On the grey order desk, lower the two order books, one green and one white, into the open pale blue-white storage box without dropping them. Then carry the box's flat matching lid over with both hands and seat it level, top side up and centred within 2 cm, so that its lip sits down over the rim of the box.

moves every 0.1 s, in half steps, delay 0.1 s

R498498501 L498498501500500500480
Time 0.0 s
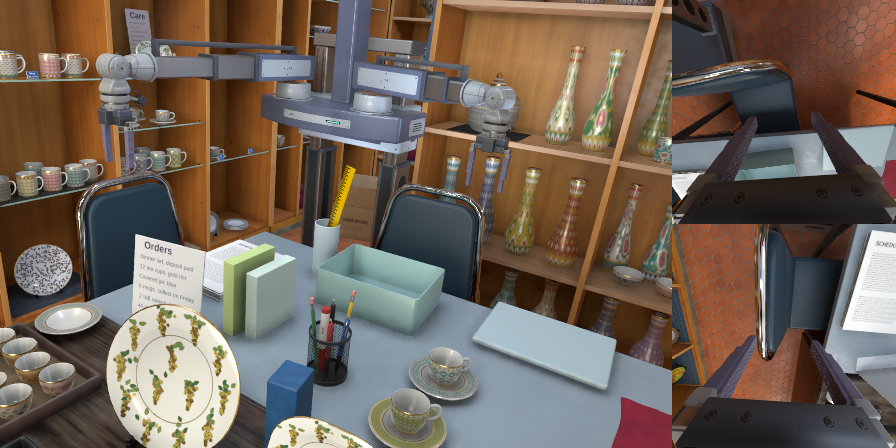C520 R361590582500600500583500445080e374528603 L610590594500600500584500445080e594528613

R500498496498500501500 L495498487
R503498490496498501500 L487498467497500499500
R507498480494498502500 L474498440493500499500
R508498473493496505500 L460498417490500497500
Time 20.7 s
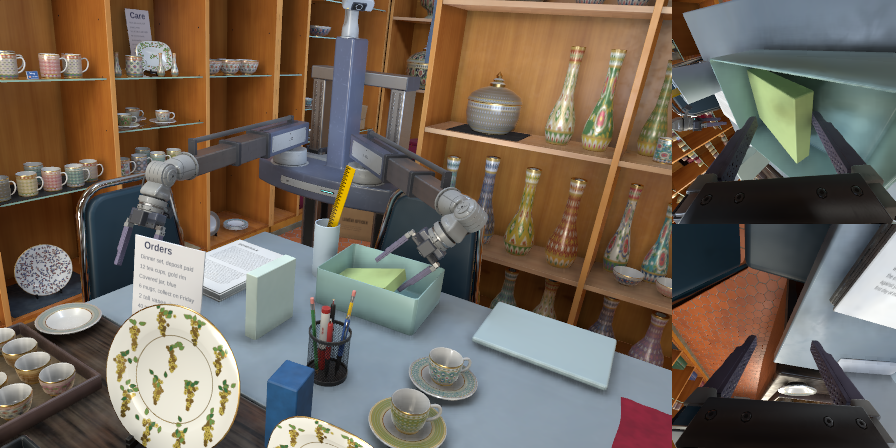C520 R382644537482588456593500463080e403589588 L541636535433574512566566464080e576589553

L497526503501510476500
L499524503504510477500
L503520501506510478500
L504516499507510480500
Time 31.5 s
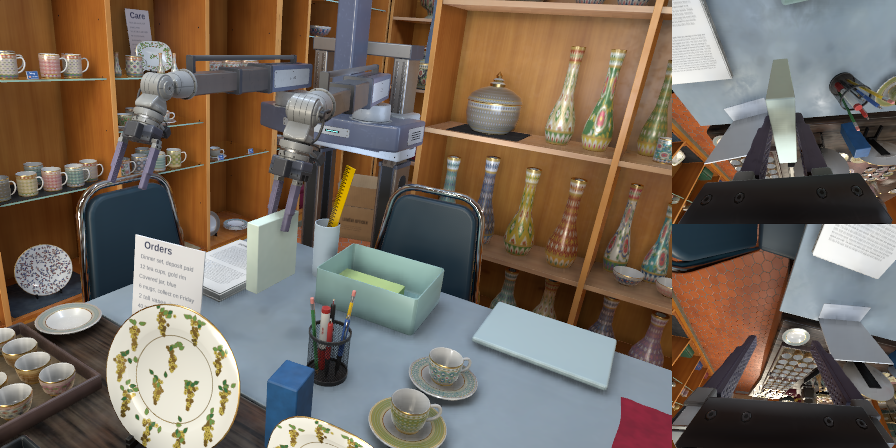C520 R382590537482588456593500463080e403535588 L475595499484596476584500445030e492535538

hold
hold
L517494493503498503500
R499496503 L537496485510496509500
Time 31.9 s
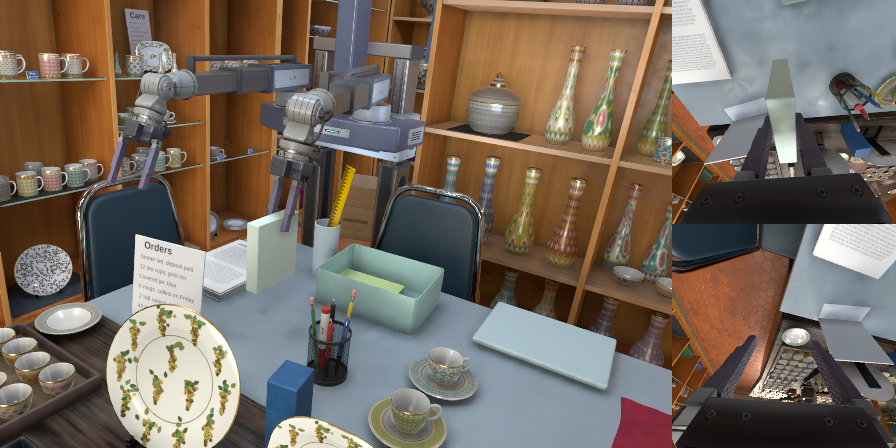C520 R382590537482588456593500463080e403535588 L475595498483596476584501445030e492535538

L561496475519492514500
L579494472523490519500
L590490477524490523500
L594484488523492525500
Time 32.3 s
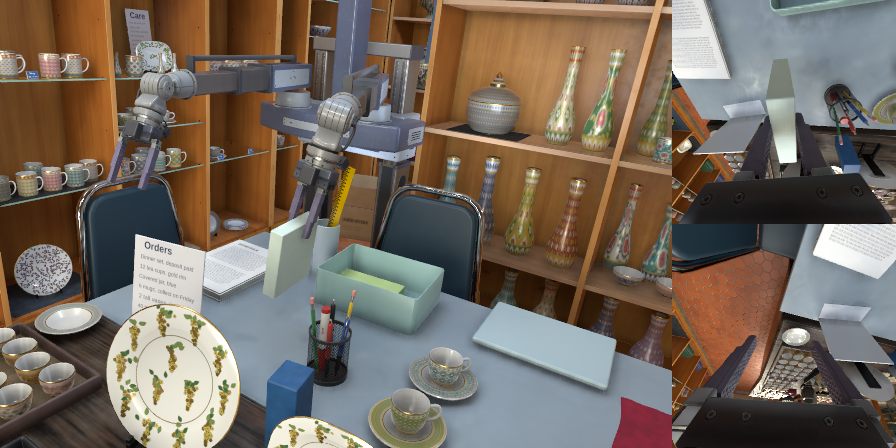C520 R382590537482588456593500463080e403535588 L488595493474596488586517451030e505535528

L595478505521494526500
L594474520519494527500
L590470535517496527500
L584468548515496526500
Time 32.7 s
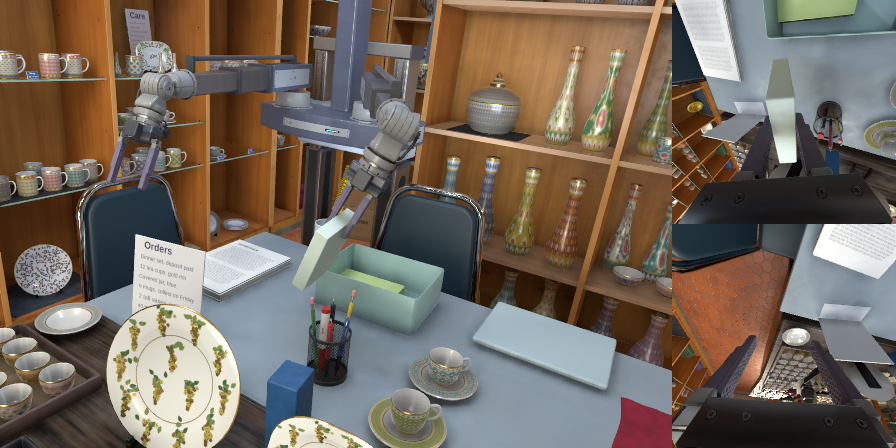C520 R382590537482588456593500463080e403535588 L508592494456590501582541460030e532535519

L577466562512496525500
L571464570510498524500
L563462576508498525500
L558462580505500524500
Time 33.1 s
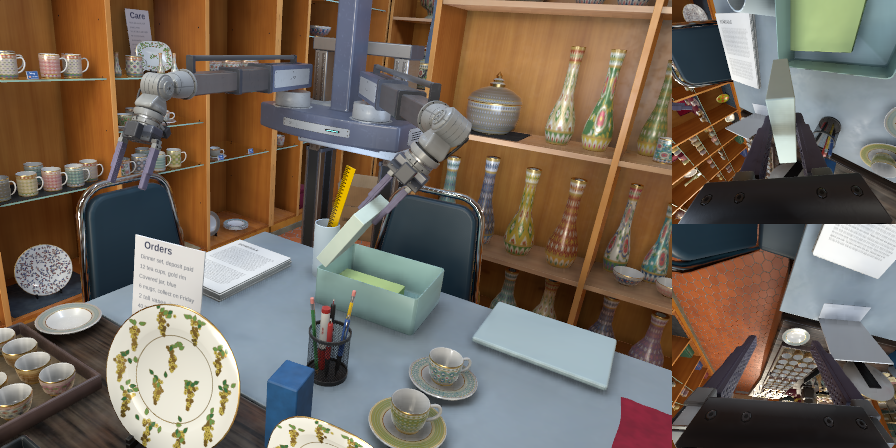C520 R382590537482588456593500463080e403535588 L524586506440580507574558466030e554535525

L550462586505500524500
L547460589504500522500
L538462584502500521500
L532466575501500519500
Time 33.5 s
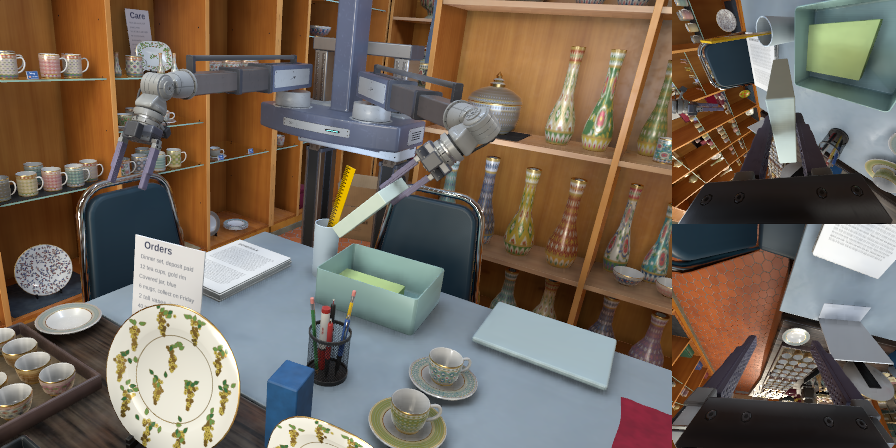C520 R382590537482588456593500463080e403535588 L534579523428569510563570468030e571535540

L523472562502500514500
L516478545500500511500
L508484525500500506500
hold
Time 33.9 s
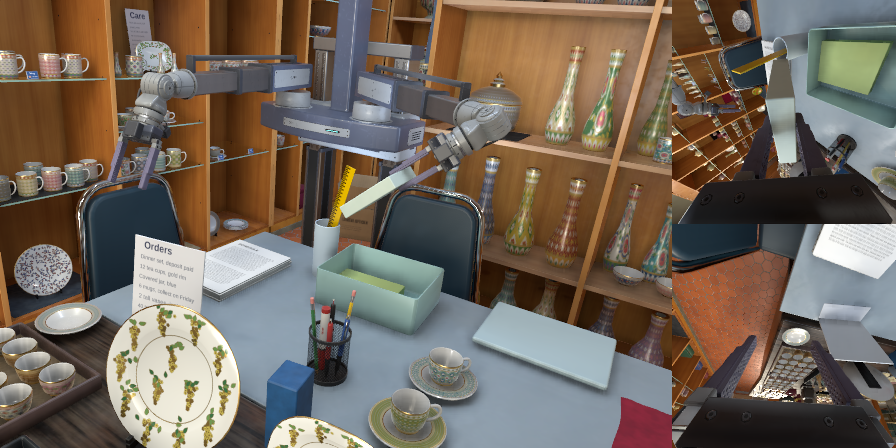C520 R382590537482588456593500463080e403535588 L539574534422562510557576468030e579535552

hold
hold
L499494503501500502500
R499500503 L499498503
R499508503e499512503 L499506503e501512497
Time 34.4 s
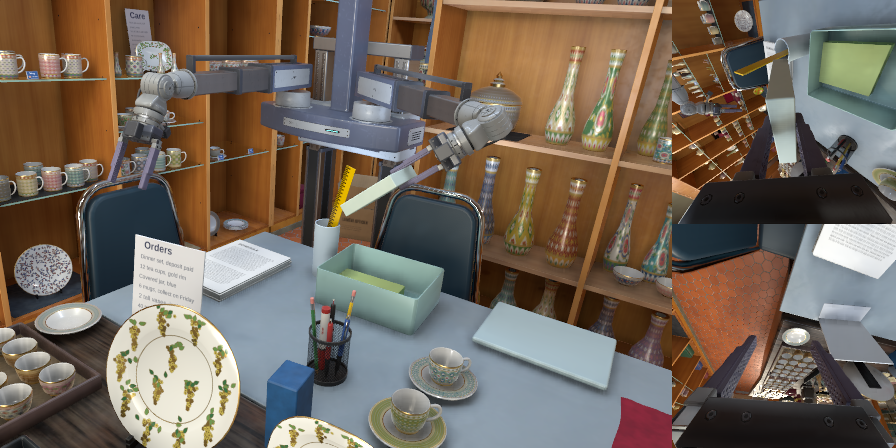C520 R382590537482588456593500463080e403535588 L539574535422561510556577469030e580535552

R499520503e498522501 L499516503e502522499
R499532503e498534501 L499528503e502534499
R499544503e497542499 L499540503e500542500
R499552503e496546495 L499550503e497546499
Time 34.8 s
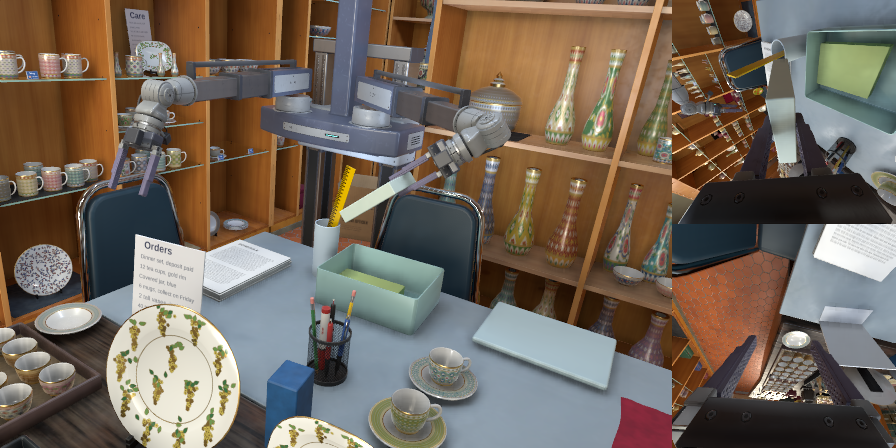C520 R382596537482588456593500463080e403539588 L539579535422561510556577469030e580539552

R499556503e497546493 L499554503e496546500
R499556503e497546493 L499552503e497546499
R499554503e499546496 L501548502e499546498
R501554502e499546496 L501548502e501546497
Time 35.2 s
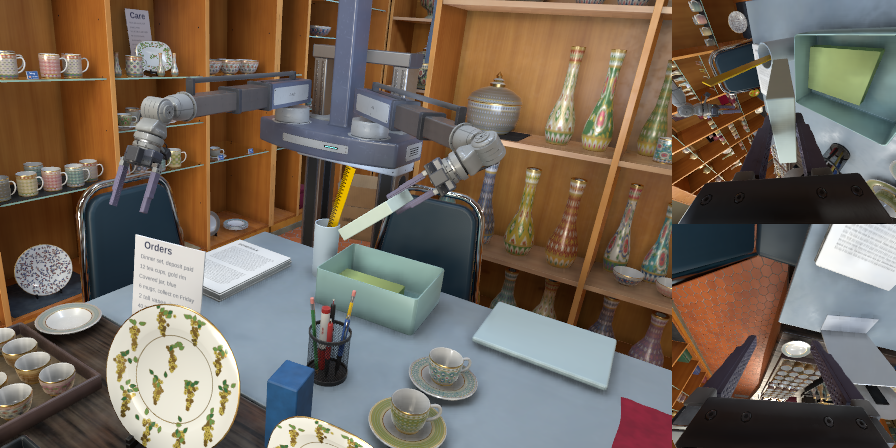C520 R382605537482589457593500463080e403549588 L539589535423563510557576469030e579549552

R501552502e499546498 L501548502e501546497
R498552501e499546498 L499546503e500546500
R498554501e497546499 L499548503e499546498
R499552503e497546499 L499548503e500546500
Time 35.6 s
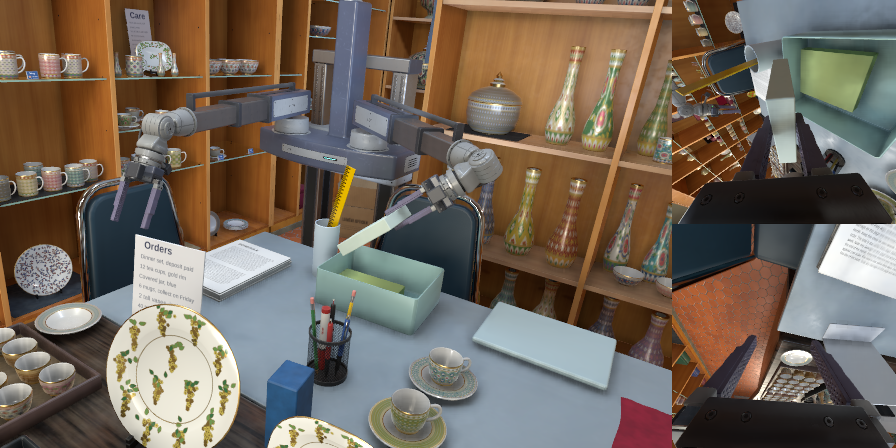C520 R382616537482589457593500463080e403559587 L539600535423563510557576469030e579559552

R499552503e498546501 L498548501e499546498
R499552503e498546501 L499546503e501546497
R499554503e497546499 L501548502e502546499
R501552502e500546500 L501546502e502546499
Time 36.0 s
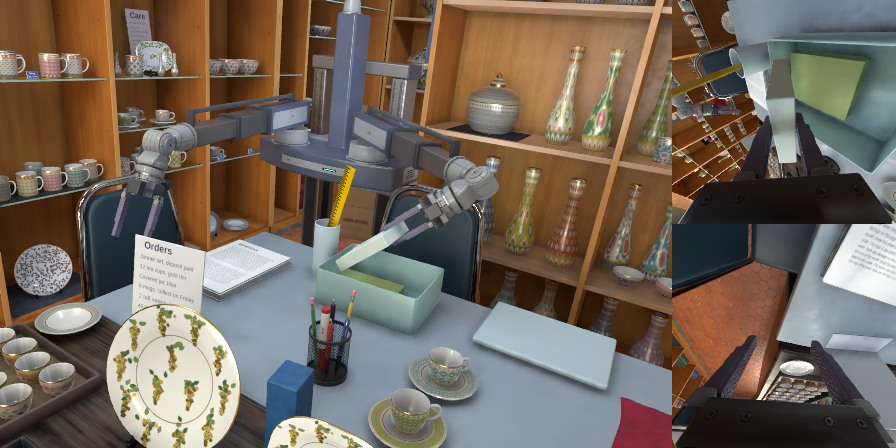C520 R382626537482589457593500463080e402569587 L539610535423563510557576469030e579569552

R501552502e500546500 L501546502e502546499
R499548503e501546502 L499542503e502546499
R499538503e501546508 L499534503e506546498
R498524501e500530506 L499520503e504530499
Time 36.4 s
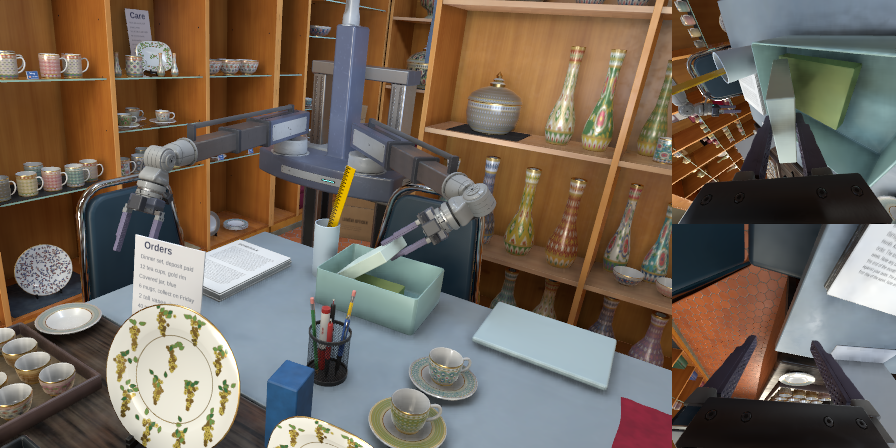C520 R382636537482588456593500463080e403579588 L539620535422562510557576469030e579579552

Re499514503
R498498501
R499496503
hold
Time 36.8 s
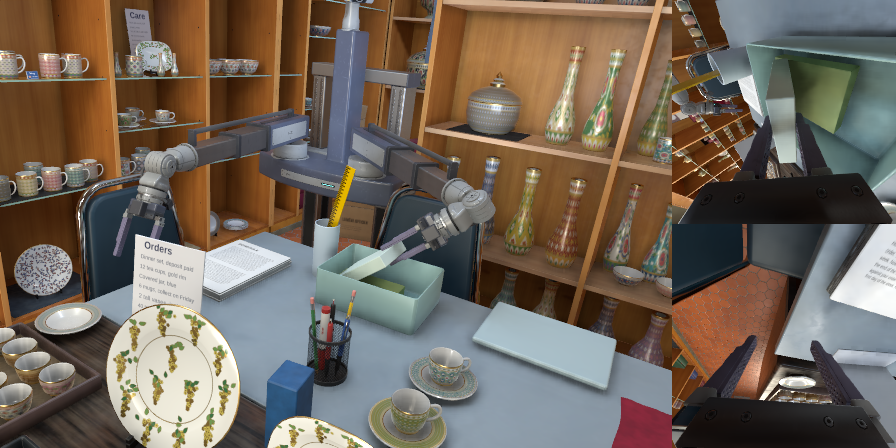C520 R382638537482588456593500463080e403583588 L539622535422561510556577469030e580583552

hold
L493496505
L486496508
L481494512
L478494515
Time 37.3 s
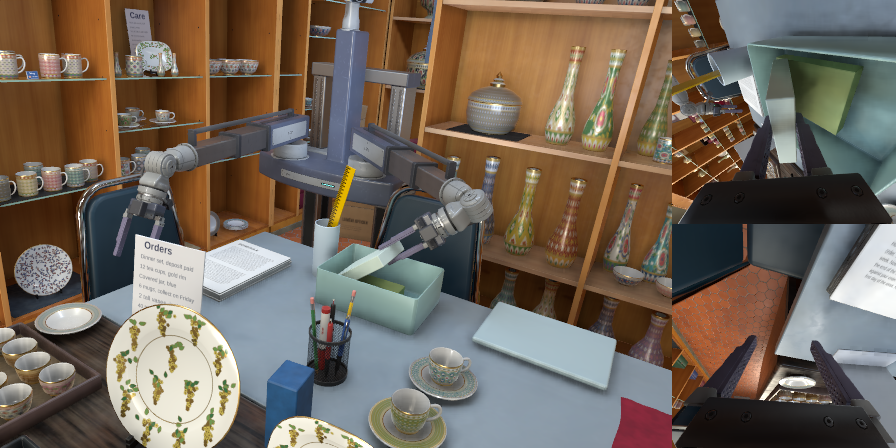C520 R382638537482588456593500463080e403583588 L537622535422562510556577469030e578583553

L480494515
L485496510500500500540
L491496506500500500540
L497496503501500502540
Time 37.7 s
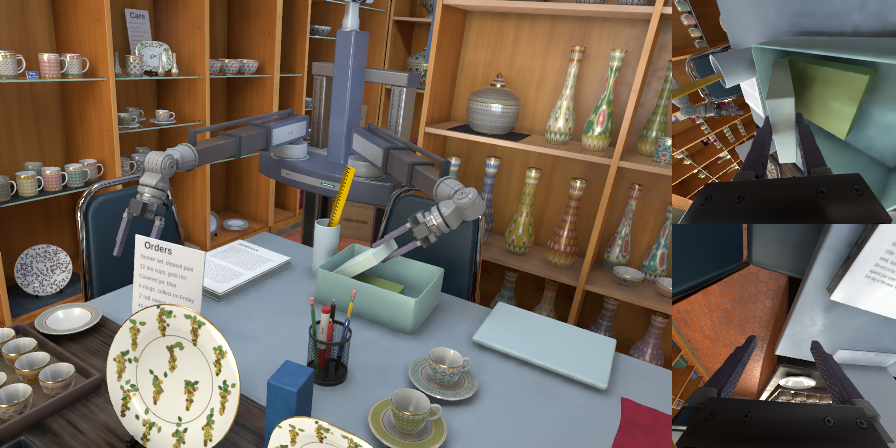C520 R382638537482588456593500463080e403583588 L534622538422562510556576469030e575583555

L499494503501500502540
L501496502501500502540
L500498500500500500534
hold
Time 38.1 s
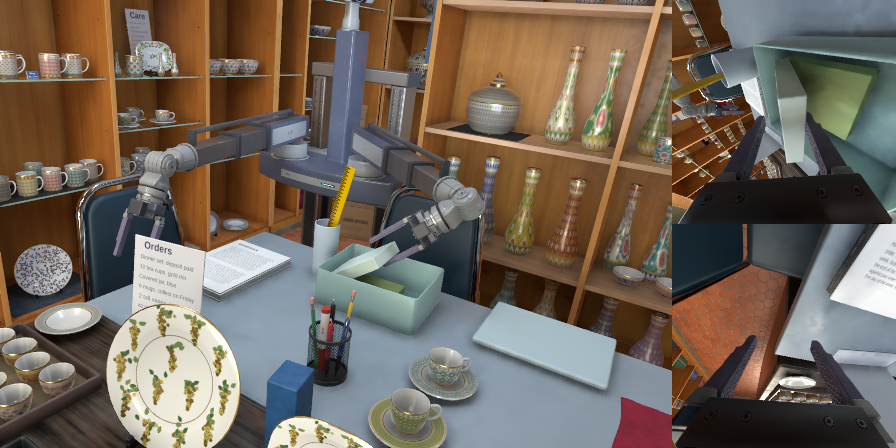C520 R382638537482588456593500463080e403583588 L534622538422561510556577469055e575583555

L499498503
hold
hold
hold
L494506502498504494500
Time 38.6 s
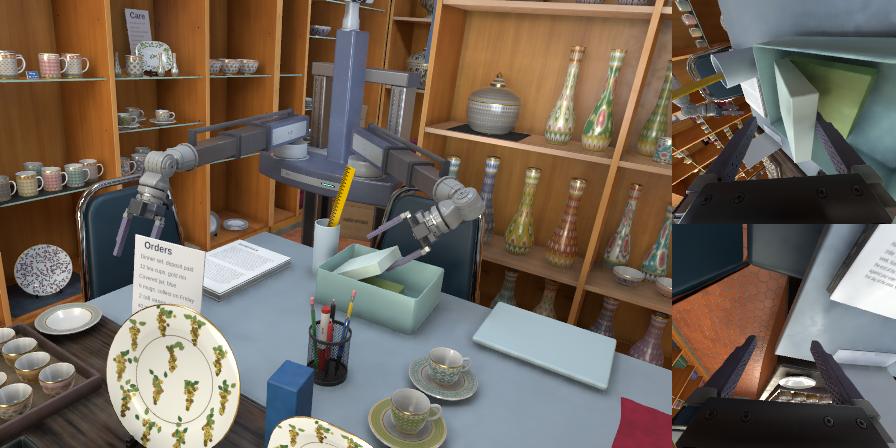C520 R382638537482588456593500463080e403583588 L534622538422561510556577469080e575583555

L493516505498506490500
L497518503499506487500
L503516501502506488500
L504516499502508488500
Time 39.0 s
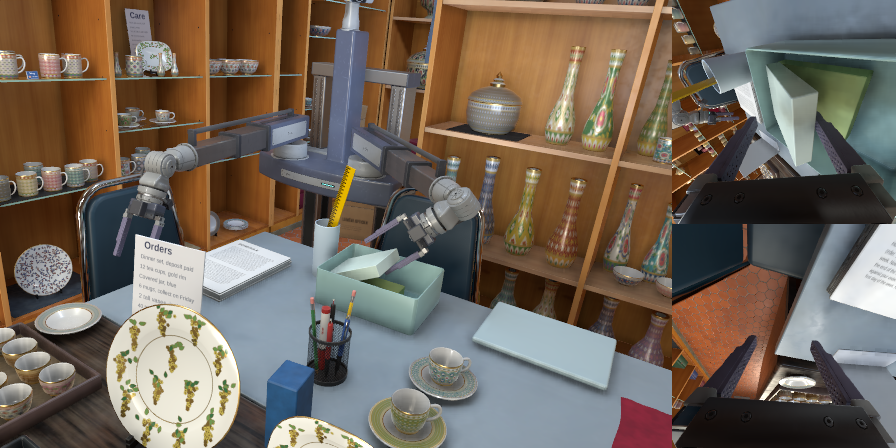C520 R382638537482588456593500463080e403583588 L533625538426567512560573467080e572583555

L504516499501508487500
L504518499501508487500
L504518499500506485500
L502520499500506485500
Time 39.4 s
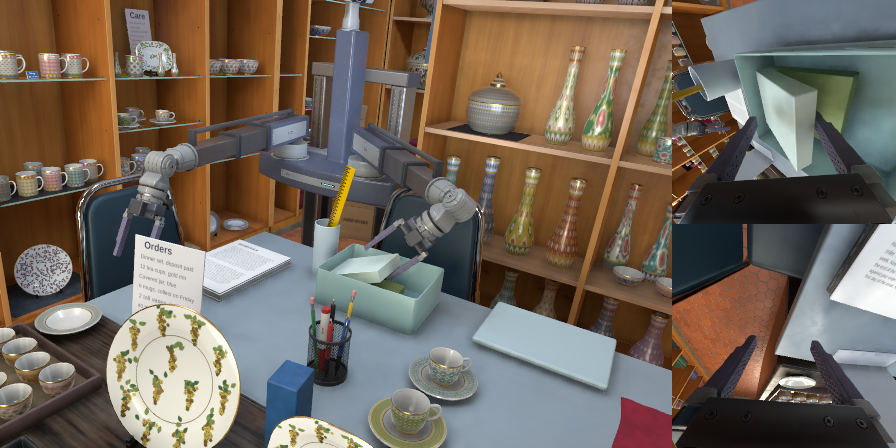C520 R382638537482588456593500463080e403583588 L534629537434573517565567464080e570583551

L502520499500506483500
L501522502499508481500
L501522502499508481500
L502518499500506483500
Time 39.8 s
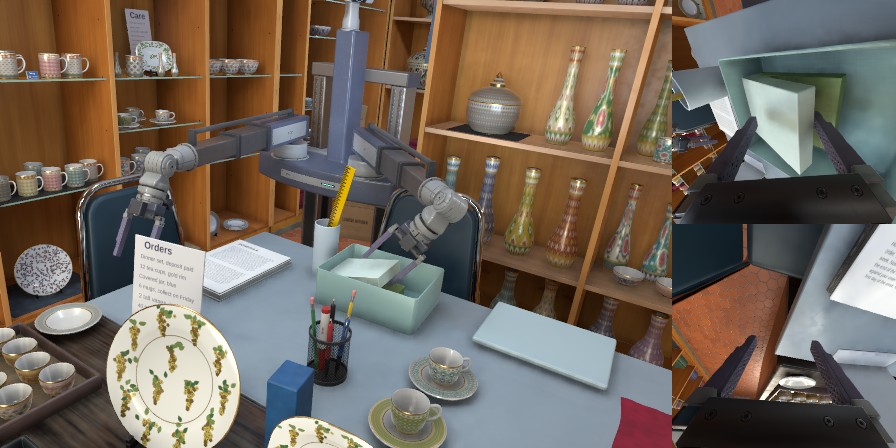C520 R382638537482588456593500463080e403583588 L535634537444580520570559460080e565583549

L506512498504506488500
L509502496506506493500
L513498495507506497500
L515498494506504498500
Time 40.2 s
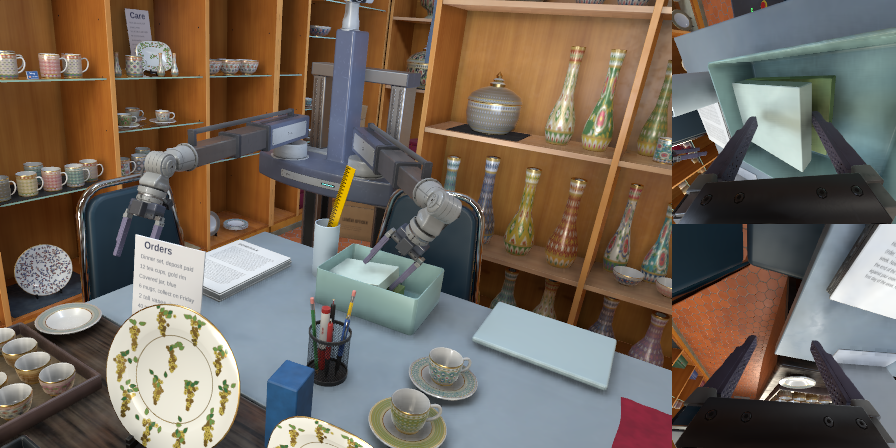C520 R382638537482588456593500463080e403583588 L536636536451584524573554459080e561583546

L515500494501502497500
L509500496499500498500
hold
hold
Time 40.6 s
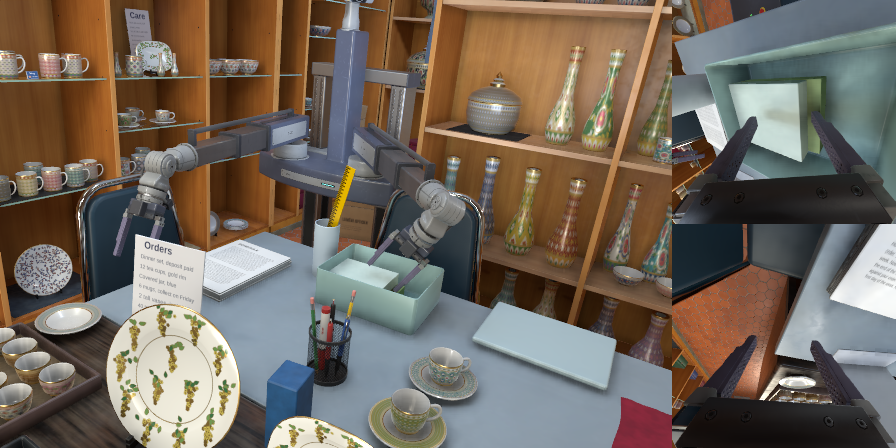C520 R382638537482588456593500463080e403583588 L538636535453584526574554459080e563583543

hold
hold
hold
L498498501
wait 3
R501494502 L499494503
R501484502e499488503 L499484503e500488500
R501470502e498472501 L499468503e500472500
R499454503e499460503 L501454502e502460499
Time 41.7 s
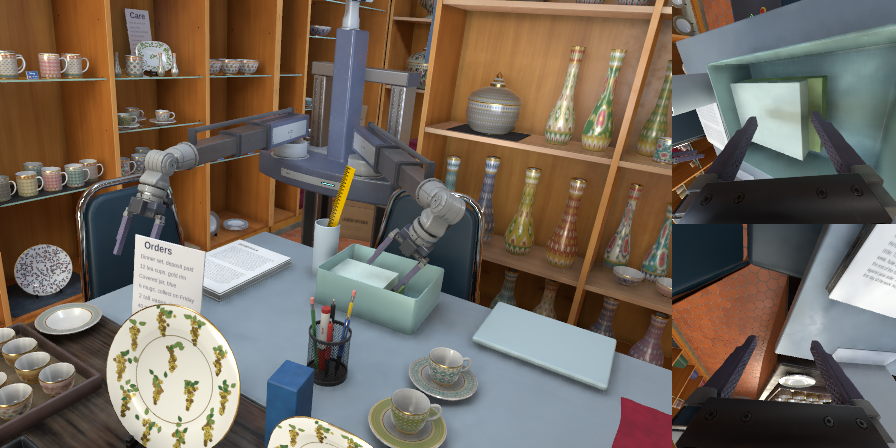C520 R382637537482588456593500463080e403582588 L538635535453584526574554459080e563582543

R499442503e500454506 L501442502e505454496
R498436501e502452510 L500436500e507452495
R498438501e501452508 L498438501e505452496
R499444503e499454503 L499444503e500454500
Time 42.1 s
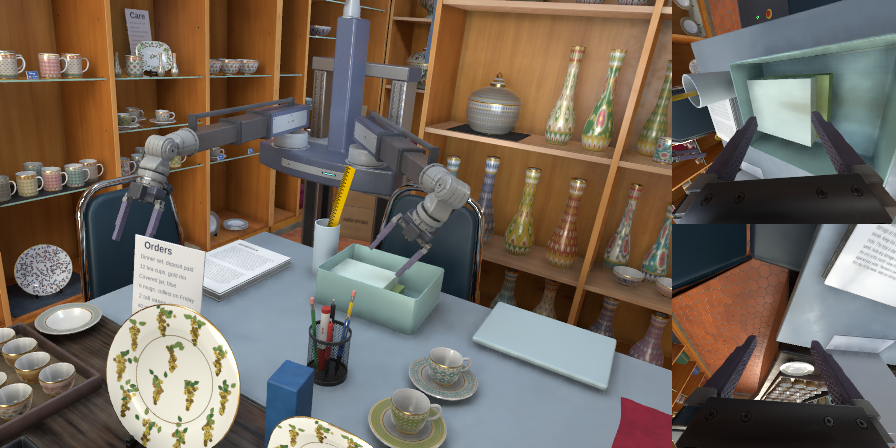C520 R382626537481587454593500463080e403573589 L538624535452583527573555459080e563573543

R501442502e499454503 L499442503e500454500
R501442502e501454502 L499444503e500454500
R500442500e501454502 L501442502e502454499
R498444501e498454501 L499444503e500454500
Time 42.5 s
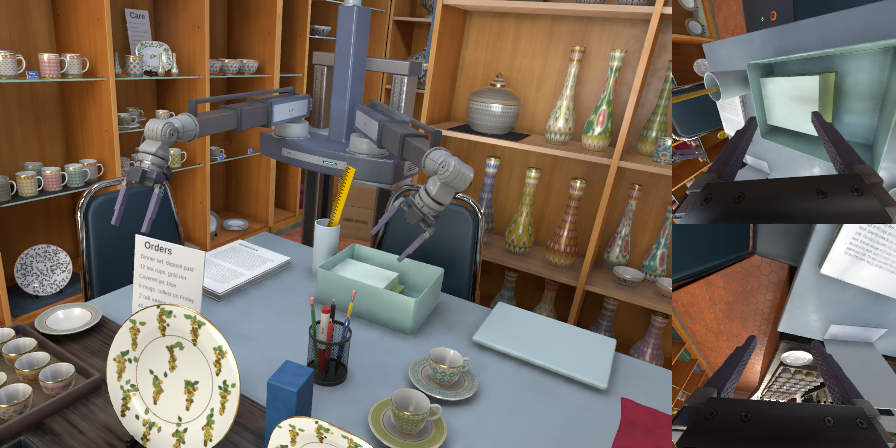C520 R382616537481587454593500463080e403563589 L538614535452583527573555459080e563563543

R499452503e497454497 L498452501e496454501
R499464503e496462495 L498464501e493462503
hold
hold
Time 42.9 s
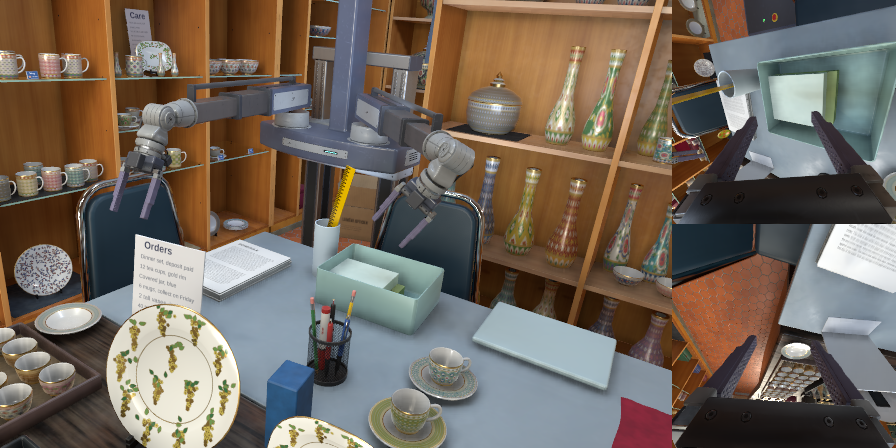C520 R382608537482588456593500463080e403554588 L538606535453584526574554459080e563554543

hold
hold
R503498501500498500500 L501498502
R517498493501492502500 L506498498497500499500
R535498484501484504500 L513500490
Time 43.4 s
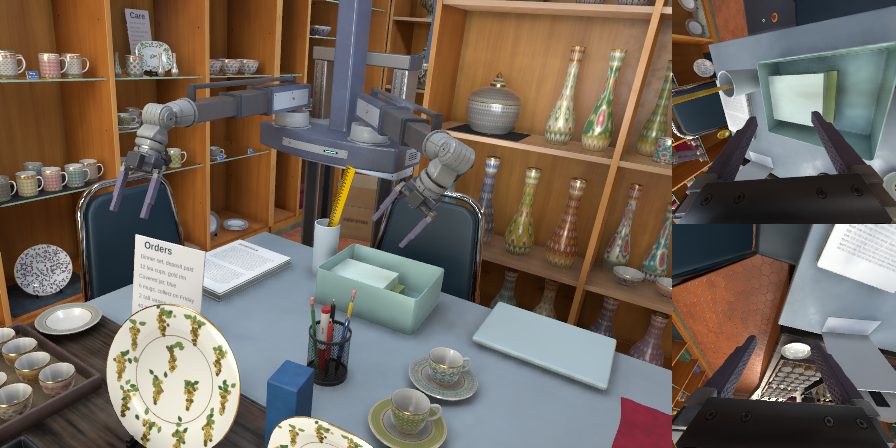C520 R382608537482588456593500463080e403553588 L538606535453584526574554459080e563553543

R559498474502476506500 L521502483495498498500
R577498467503468507500 L528504478493498499500
R586498463504464509500 L532504478492498497500
R587498465502462510500 L532504478492498497500
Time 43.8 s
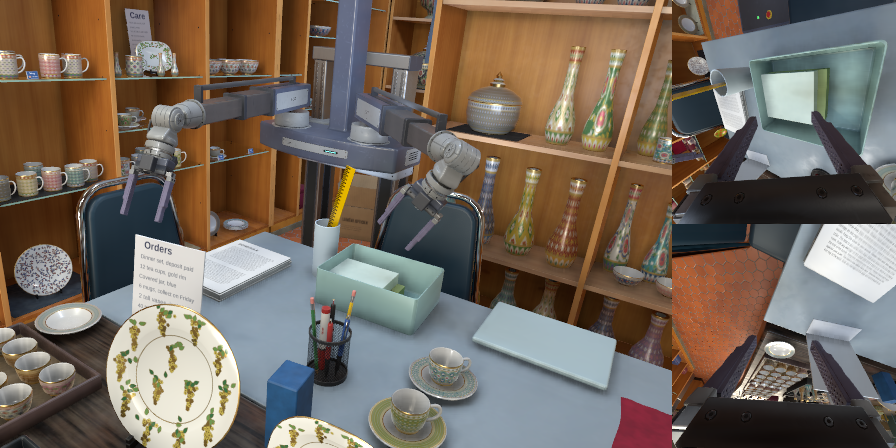C520 R393609532486588455597505478080e410553584 L542607532454586523575551458080e566553542

R586496468502462510500 L532502478492498497500
R588496471502462510500 L534502478492500497500
R590498472502464510500 L534502478492500497500
R590498472501464508500 L532502478492498497500
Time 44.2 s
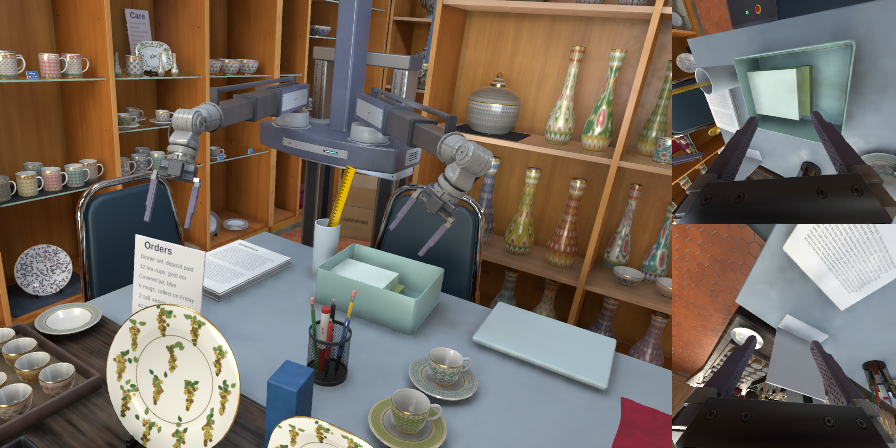C520 R411609525492588453599512505080e423553578 L549608527455588518576548456080e571553540

R589498475501464508500 L532502478492498497500
R591498479502462510500 L535502480491500495500
R591498481502462510500 L535502480491500495500
R594496482499462509500 L536502481494498496500
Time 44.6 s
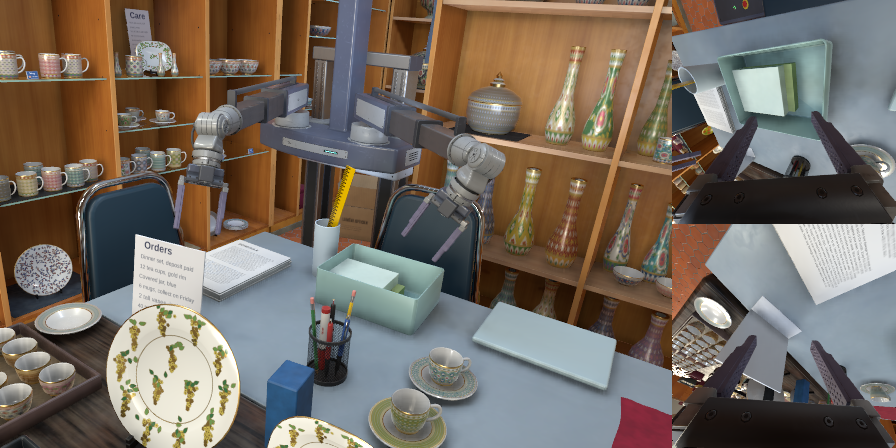C520 R430609519498588453593519531080e435553573 L556610522457589513577544454080e576553538

R593498484499464509500 L536502481494498496500
R592498487499464509500 L537502481492500497500
R594498488499462509500 L537502481491500495500
R593496491497464510500 L536502481493500494500
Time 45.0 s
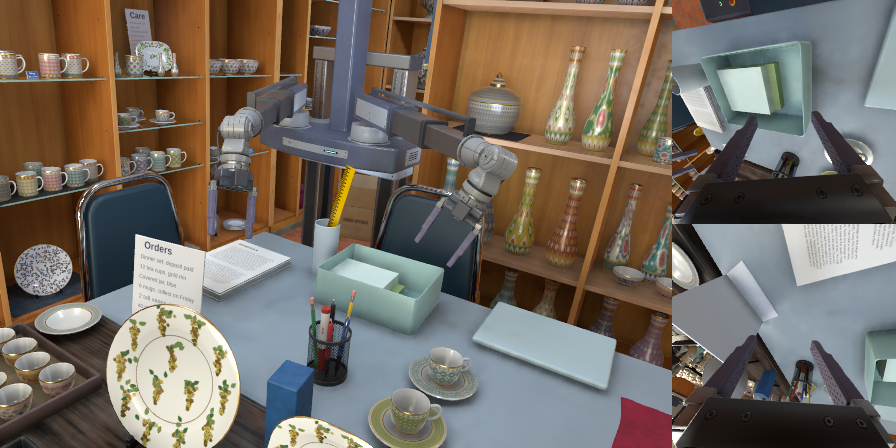C520 R450609515504588454580525554080e449553569 L564611517460591508579539452080e582553536

R595496494497464510500 L536502481493498494500
R595498496497464510500 L538500482494498496500
R595498496499462507500 L538500482492500497500
R596498498497462508500 L540500482492500497500
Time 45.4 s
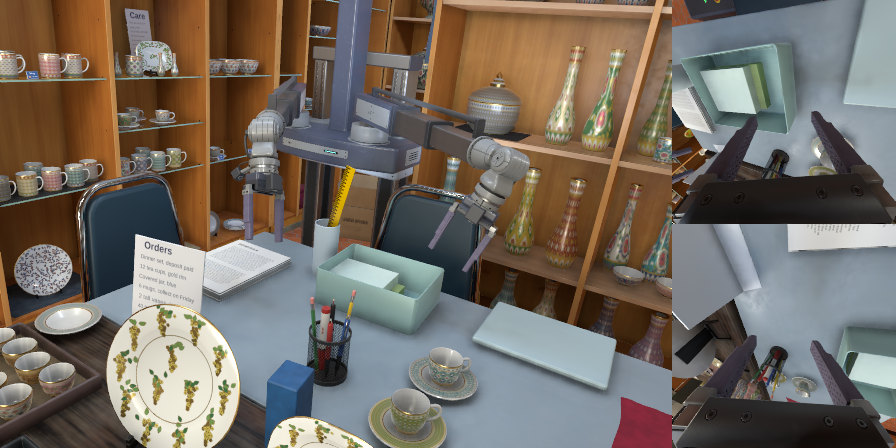C520 R469609513509588454562531572080e463553567 L572612513463593504580534451080e587553535

R595496501497464508500 L539500484493500494500
R594496503497464508500 L539500484493500494500
R595496505495462509500 L539500484493500494500
R595498507495462509500 L541500484494500496500
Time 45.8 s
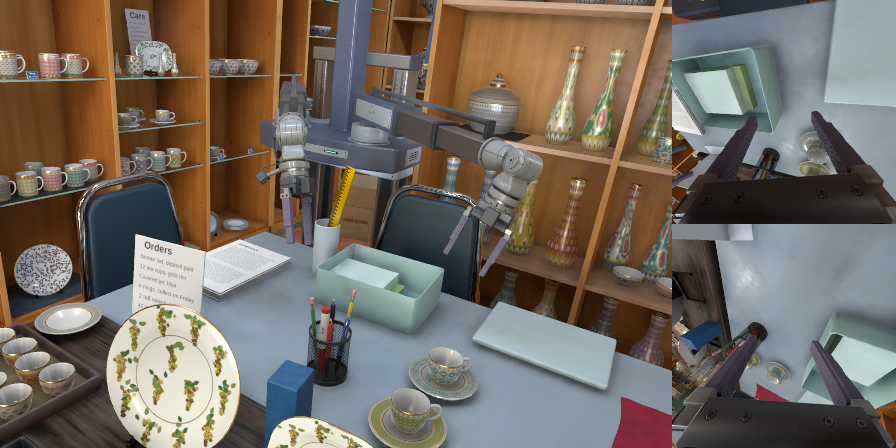C520 R487609512515588456542535584080e477553565 L579612510465594500581530450080e592553533

R596496509495464509500 L541500484493500494500
R597496511495464509500 L542498485493500494500
R598496514495462509500 L540498488493500494500
R597496515495462509500 L542498487493498494500
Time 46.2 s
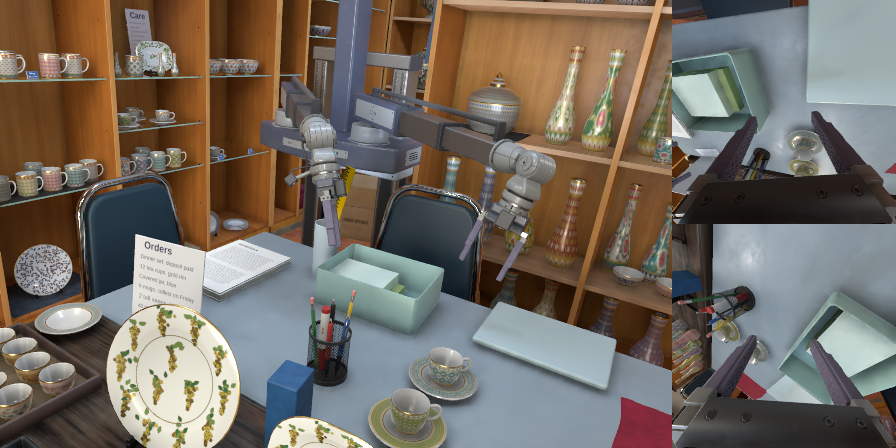C520 R509609514522588458513540591080e491553565 L589613505469595495582524448080e598553532

R595496518495464509500 L542498485493500494500
R596496520494464507500 L542498487495500493500
R595494522494464507500 L542498487495500493500
R596494524494462507500 L544496487493500494500
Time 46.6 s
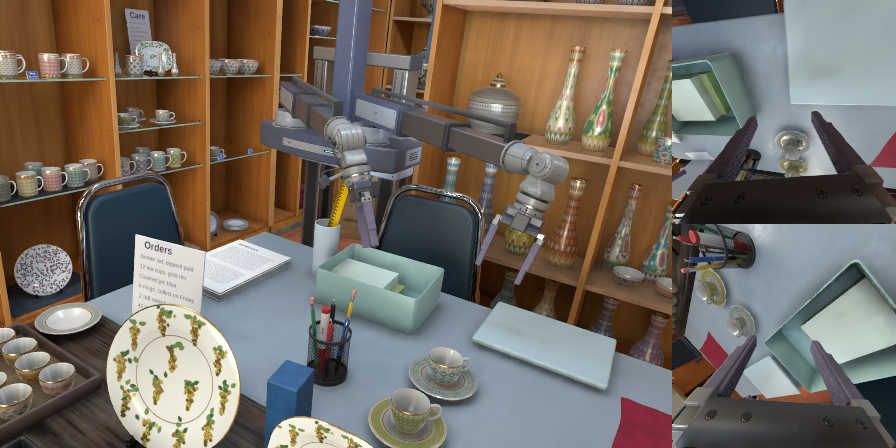C520 R529609517527588461486543589080e506553566 L598614502473596491583519447080e604553531

R595496527494462507500 L543496489493500494500
R592496530492464507500 L543498489495500493500
R593496532492464507500 L543498489495500493500
R593494534491462506500 L545496488495500493500
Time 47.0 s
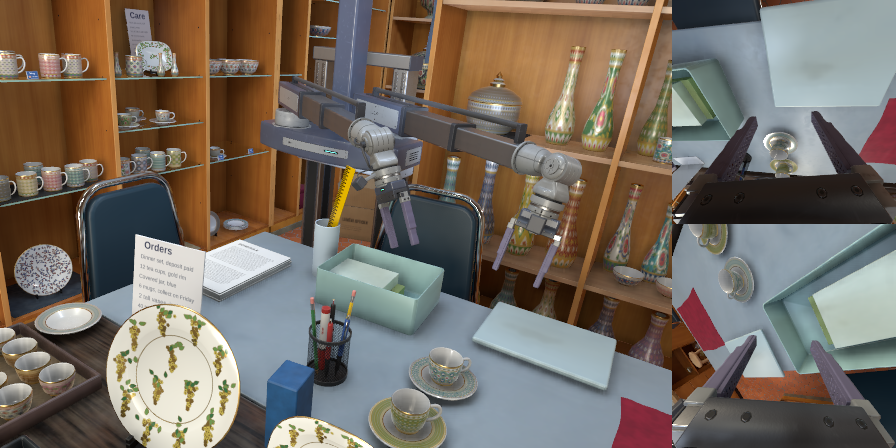C520 R549609522532588465461546580080e521553567 L607614500477596487584513447080e610553530

R593494534493462505500 L544496491493500494500
R593496538493464505500 L544496491495500493500
R591496539491464506500 L544496491495500493500
R589494540491464506500 L546496490495500493500
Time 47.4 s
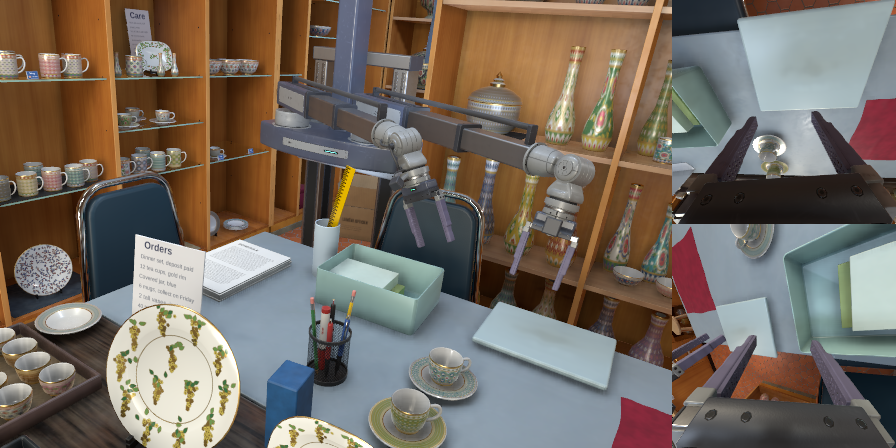C520 R569609528537588469440547564080e535553571 L616614497481597484584507446080e616553530

R583494540491466504500 L543496494495500493500
R573494537493470503500 L536496494495500493500
R555494530494476502500 L528494495
R541496522496482501500 L520494496499500496500
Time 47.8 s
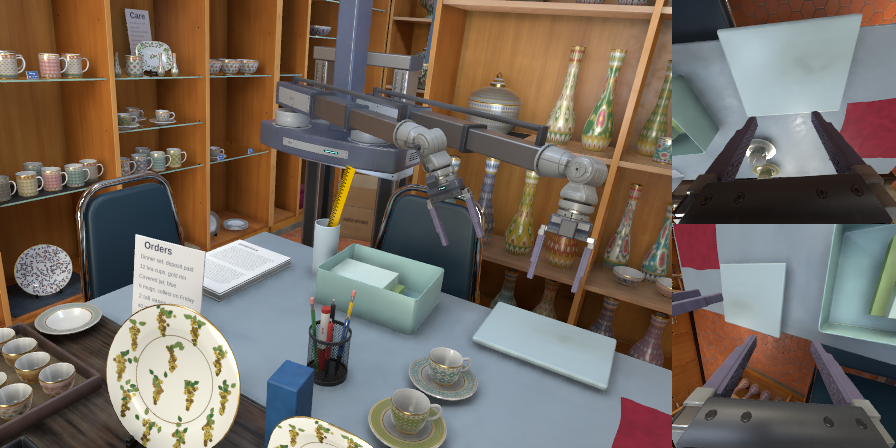C520 R586608536540587473425548544080e549553575 L625615495485597480584502446080e622553530

R520496511 L511494500
hold
hold
R498496501
